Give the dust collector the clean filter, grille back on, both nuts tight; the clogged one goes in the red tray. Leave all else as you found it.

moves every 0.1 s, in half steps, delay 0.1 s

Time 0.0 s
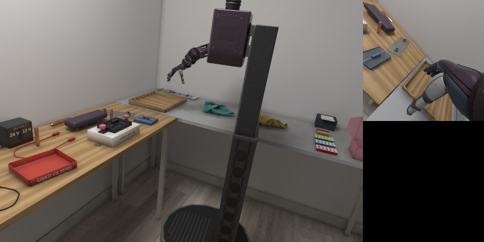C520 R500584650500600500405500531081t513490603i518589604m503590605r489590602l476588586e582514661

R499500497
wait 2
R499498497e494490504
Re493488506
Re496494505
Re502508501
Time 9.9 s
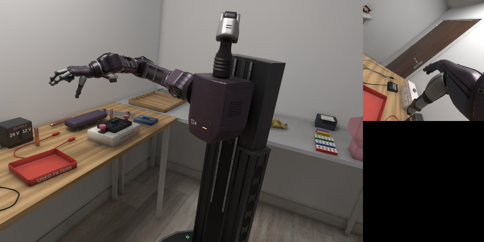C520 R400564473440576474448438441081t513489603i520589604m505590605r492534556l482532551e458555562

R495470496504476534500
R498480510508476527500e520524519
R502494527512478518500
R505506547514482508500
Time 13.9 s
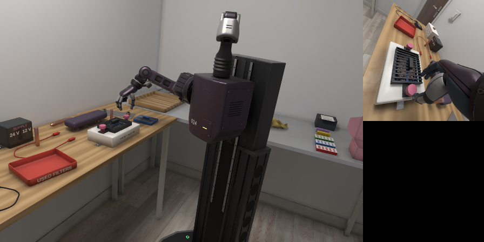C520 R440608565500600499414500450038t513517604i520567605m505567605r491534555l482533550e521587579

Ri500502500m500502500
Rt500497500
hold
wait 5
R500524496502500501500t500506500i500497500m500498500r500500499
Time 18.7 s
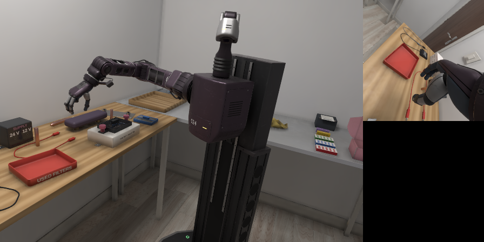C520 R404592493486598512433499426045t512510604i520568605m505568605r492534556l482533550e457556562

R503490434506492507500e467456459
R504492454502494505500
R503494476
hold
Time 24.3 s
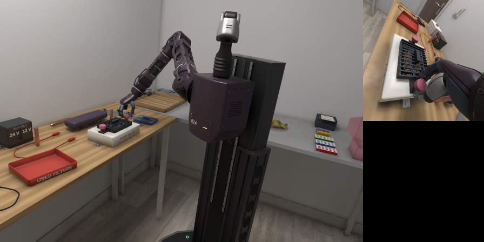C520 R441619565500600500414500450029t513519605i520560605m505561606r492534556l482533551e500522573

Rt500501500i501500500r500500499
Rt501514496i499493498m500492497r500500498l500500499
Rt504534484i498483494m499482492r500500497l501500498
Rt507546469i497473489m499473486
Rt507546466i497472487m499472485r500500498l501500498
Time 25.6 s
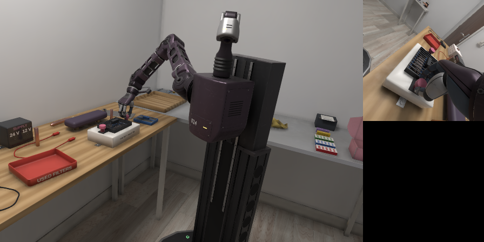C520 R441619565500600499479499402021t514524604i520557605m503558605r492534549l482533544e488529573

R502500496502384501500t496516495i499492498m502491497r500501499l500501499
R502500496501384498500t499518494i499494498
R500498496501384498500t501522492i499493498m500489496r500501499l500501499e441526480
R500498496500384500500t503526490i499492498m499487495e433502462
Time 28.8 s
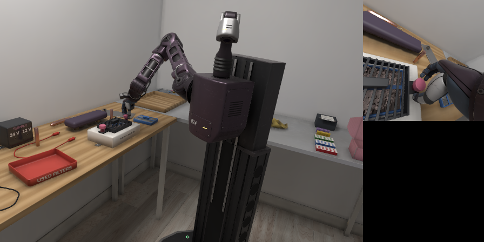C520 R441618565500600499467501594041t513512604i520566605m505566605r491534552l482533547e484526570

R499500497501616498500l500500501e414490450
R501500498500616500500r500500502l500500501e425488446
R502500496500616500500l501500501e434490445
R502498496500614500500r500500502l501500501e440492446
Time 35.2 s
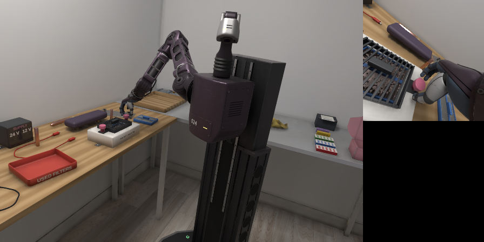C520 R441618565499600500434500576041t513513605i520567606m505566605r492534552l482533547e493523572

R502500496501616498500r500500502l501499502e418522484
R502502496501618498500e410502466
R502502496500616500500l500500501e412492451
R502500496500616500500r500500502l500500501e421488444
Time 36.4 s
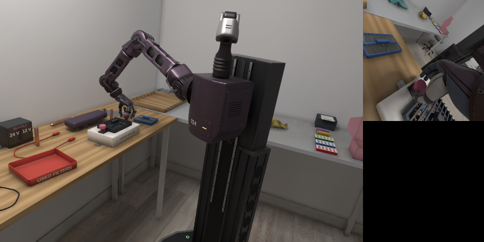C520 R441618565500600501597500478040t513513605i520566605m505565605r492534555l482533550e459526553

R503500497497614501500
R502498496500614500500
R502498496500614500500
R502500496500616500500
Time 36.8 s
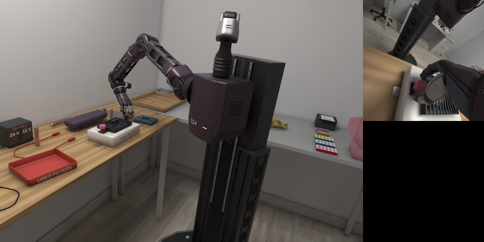C520 R441618565500600500550500413040t513513605i520566605m505565605r492534555l482533550e465527559

R501500498500616500500
R501498498500614500500
R501498498499616502500
R499498497499616502500
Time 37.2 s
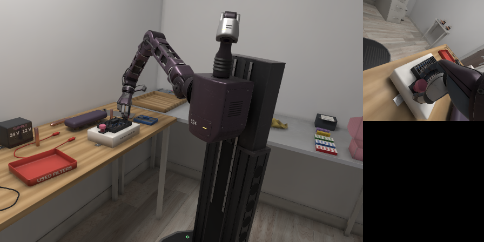C520 R441618565500600500468500405040t513513605i520566605m505565605r492534555l482533550e473521562

R499498497500610500500t500505500i500495500m500495500
R501498498500590500500
R501500498500568500500t500505500i500495500m500495500
R501500498500536500500t500505500i500495500m500495500
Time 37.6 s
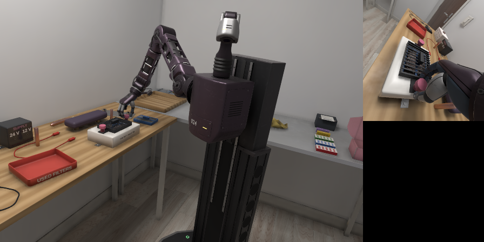C520 R441618565500600499414500448030t513518605i520560605m505561605r492534555l482533550e484516564

Rt500504500i500495500m500501500
R499500497502502501500t500505500i500499500m500501500
Rt500505500
R501498498t500503500i500501500
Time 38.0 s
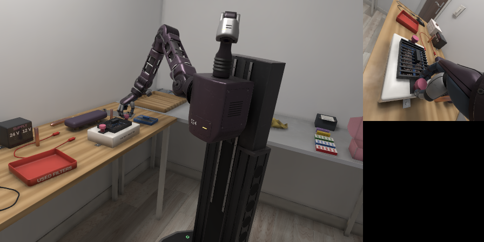C520 R441619565500600500413500451026t513522605i520559606m505562605r492534555l482533550e486516565

Rt500504499i499495499m500497499l500500499
R499498497500486500500t500507498i499493499m500495499r500500497l500500498
R499500497500464500500t500508498i499492499
R499500497500436500500t501510497i499493498m500495499l501500498
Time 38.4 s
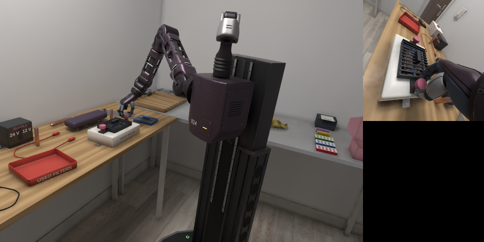C520 R441618565500600500419500441024t513523605i520558606m505560605r492534553l482533549e483516564

R499500497500408500500t500512496i499492498r500500498l501500498
R501500498500392500500t500513496m500495498r500500498
R501498498500384500500t500515495i499492498r500500498l500500498
R502498496500384500500t501517495i499491498m500494498r499500498l500500498e449536488
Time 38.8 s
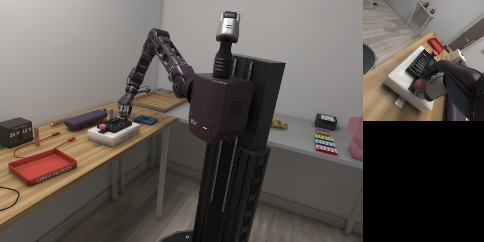C520 R441618565500600499479499402023t513523604i520557605m505559605r492534551l483533546e473522562

R502498496500384500500r499500498
R502498496500384500500r500500498l500500498
R502498494502384501500t501518494r500501498
R502498494502384501500
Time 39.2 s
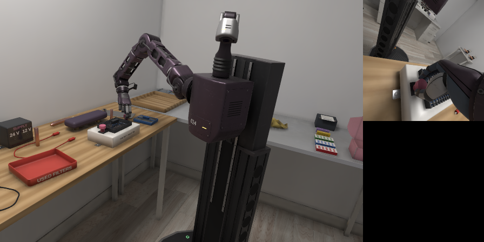C520 R440618565500600500559500419023t513522604i520556605m505558605r492534549l482533544e464527559

R502498494500384500500
R504498495500384500500e475492471
R504498495500384500500e470476451
R504498495500384500500
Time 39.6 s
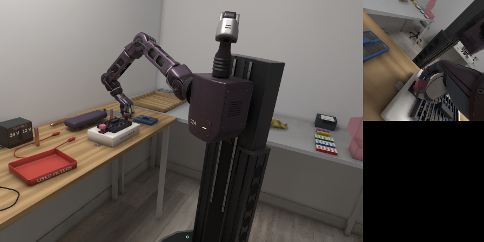C520 R440618565500600500600500499023t513522604i520556605m505558605r492534548l482533544e459525552

R506498496498384499500
R506498496498382499500
R506498496500382500500
R508498497500384500500
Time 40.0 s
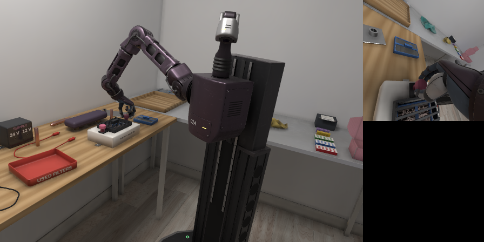C520 R440618565500600501575500566023t514522604i520556605m505558605r492534548l482533544e458518543

R507498499498384499500t499518495i499493498m500496499r500501499l500501499e519466484
R507498499498384499500e533472509
R507498499497384501500
R509498499497384501500t499519494m500497499r500501499l500501500
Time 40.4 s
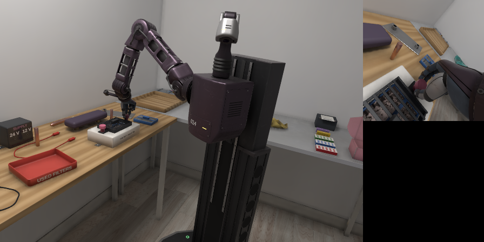C520 R440618565500600500502500600023t513521605i520555605m505557605r492535547l482534543e463512542

R509498499498384499500e565492563
R509498499498398499500t499510498i500497499m500499499e585504584
R509498499500420500500t500499500i500499500m500499500r500499500l500499500e584512579
R509500499500448500500t500498500i500502500m500502500e563512553
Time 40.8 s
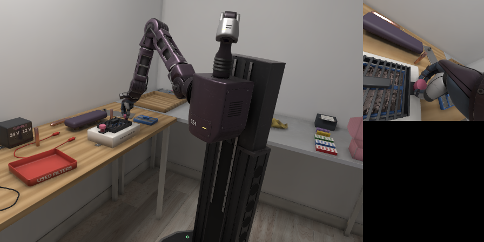C520 R440618565500600501431500573025t515519605i521557605m505558605r492535547l482534543e477512556

R507500499500476500500t499496500i499504500m500504500
R504500495498506499500t498493499i499509499m500508500r500500501l500500501
R502500494498534499500i499509500r500499505l501499504e486504497
R502500496498564499500t499496500i500505500r500499504l501499503
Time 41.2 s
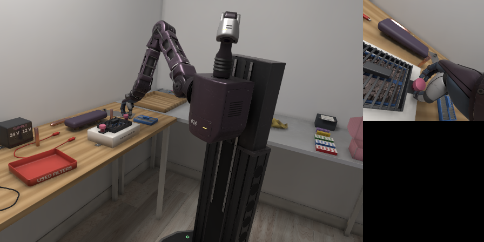C520 R441618565500600500434500576038t513514604i520565605m506564605r492535548l482534544e480513559

R501500498500592500500
R502500496500610500500r500501503l500500503
R500500496500616500500t500501500
R502500496500618500500r500500503e459530494
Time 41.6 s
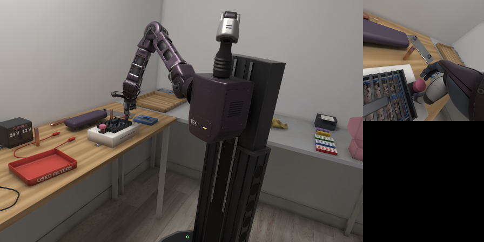C520 R440618565500600500512500599041t513512604i520566605m506566605r492535553l482533548e471516555

R503500497500616500500l500500501
R503500497498616499500l500500501e466528493
R503500497498616499500r500500501e466522484
R503500497501616498500e465520479
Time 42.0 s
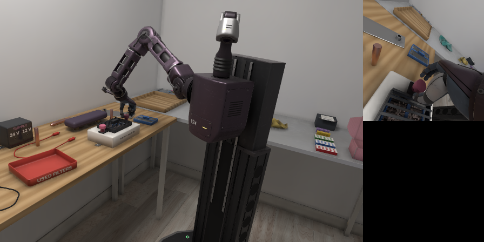C520 R441618565500600500582500558041t513513604i520566605m506566605r492534555l482533549e463521554

R502500494500616500500e469522485
R502500496498616499500e476522490
R501500498497616501500
R501500498499614502500e504524523
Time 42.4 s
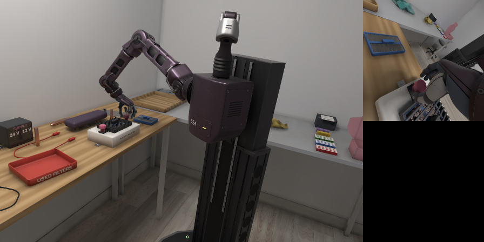C520 R441618565500600500599500488041t513513604i520566605m506566605r492534555l482533550e459525552

R502500496500616500500
R502498496500616500500
R502500496500616500500
R501500498500614500500
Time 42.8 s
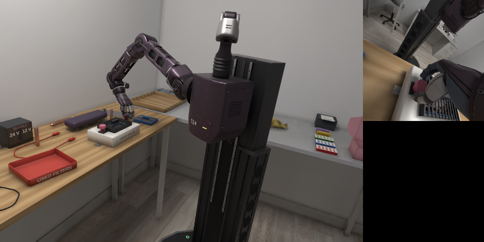C520 R441619565500600500549500413041t513513604i520566605m506566605r492534555l482533550e463527558

R502498496500614500500
R502498496499616502500
R502498496499616502500
R501498498500614500500
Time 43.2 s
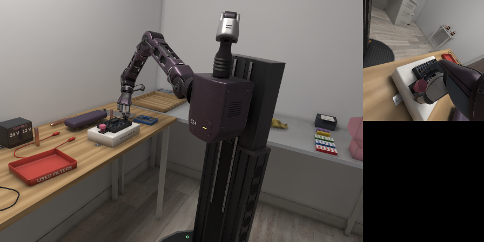C520 R441618565500600500478500402040t513513604i520566605m506566605r492534555l482533550e471522561

R499498497500616500500
R499500497500604500500t500505500i500495500m500496500
R501500498500582500500
R501498498500550500500t500505500i500495500m500496500
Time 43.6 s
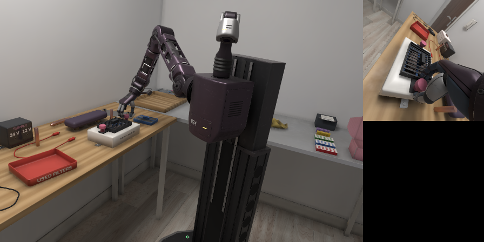C520 R441619565501600499416500446033t513517604i520562605m505562605r492534555l482533550e482516563

R501498498502522501500t500504500i500495500m500496500
Rt500504500i500495500m500496500
Rt500504500i500498500m500501500
Rt500504500i500501500
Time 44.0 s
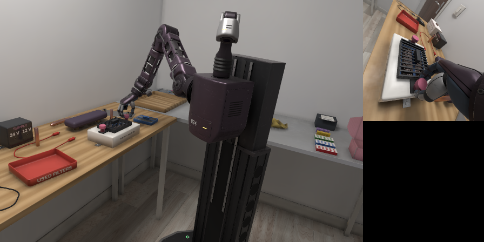C520 R441618565500600500413500450027t513521604i520559606m506561605r492534555l482533550e485515564

Rt499504500
R501500498500496500500t499504500
R499500497500476500500t500503499i499496499m500498500
R497498497500452500500t501506498i499493499m500496499r500500498l501500498
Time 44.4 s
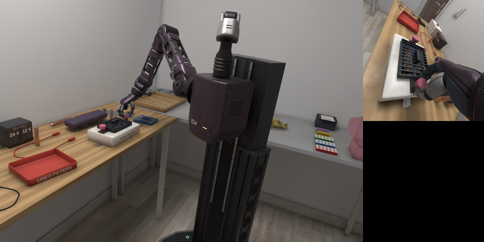C520 R441618565500600500417500445026t513523605i520560605m506562605r492534555l482533550e484515563

R497498497500422500500
R499500497500400500500t499508498m500496499r500500498
R501500498500390500500t498511497i500495499r499500498l500500498
R501498498500386500500t499513496i500494498m500497499r499500498
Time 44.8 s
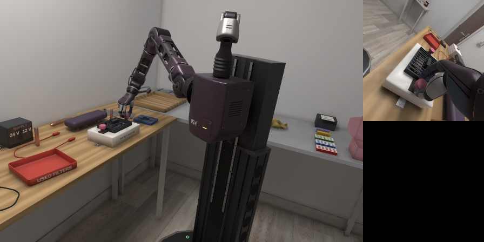C520 R441618565500600500468500405024t514523604i520558605m505560604r492534553l482533547e474521562

R500498496500386500500t499515495i499493498m500496499r500500498l500500498
R500498496500386500500t500516495m500495499r500500498l501501498
R500498496500386500500t500517495r500500498e459526483
R500498494500386500500r500500498l500501498
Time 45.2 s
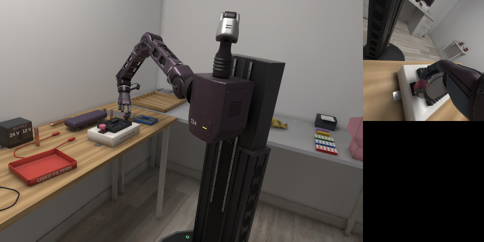C520 R441618566500600500547500412022t514523604i520557605m505559605r492534550l483534545e465527559

R500498494500386500500r500501498
R503498493498386499500
R503498493500384500500
R505498493500384500500
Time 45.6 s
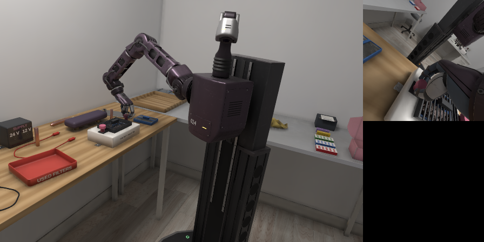C520 R440618566500600500599500483022t515522604i519556605m505558604r492535548l482534544e460526555

R505498493500384500500t498517495r500501499l500501499e487472462
R505498493498384499500i500495499e491466459
R507498494498384499500e498462462
R507498494500386500500t497517494
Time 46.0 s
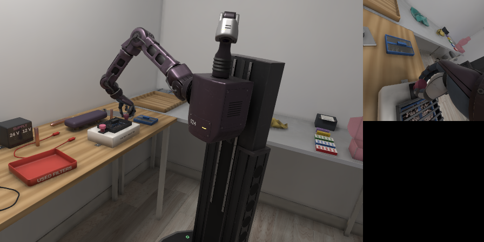C520 R440618565500600500585500552022t515522604i520556605m505558604r492536547l482535543e459520547

R508496497500384500500
R510496497501384498500t497518494e515464478
R509498499501386498500e526472500
R509496499498386499500t496518494e535476514
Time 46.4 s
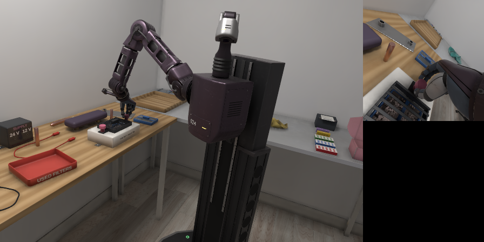C520 R440618565500600501519499598022t513523604i520556605m506559605r492536547l482535543e462512542

R509498499498386499500t498517495
R507498499498386499500m500495498e568492562
R507496499498386499500e602506595
R509496499500390500500e624520604
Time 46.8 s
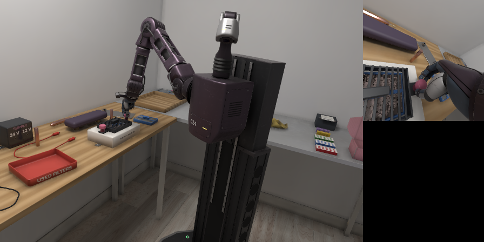C520 R440617565501600500442501581022t512523604i520556605m506560605r492536547l482535543e475511554

R506496500500408500500e617528589
R506494500500430500500
R504486500500450500500
R503480497500466500500t501515495m499492497
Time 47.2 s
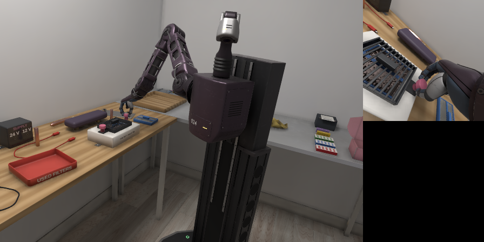C520 R441616565500600500407500537022t511525604i521557605m506561605r492536547l482535543e495515568

R502486496500482500500
R502494496
hold
Rt503514495i499493498
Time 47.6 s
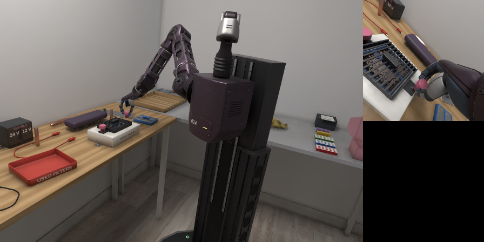C520 R441614565500600500405500533022t511525604i521557605m505561605r492536547l482535543e499515568

hold
R488500502e501510507
R468500515e494516510
R452508524e481526514
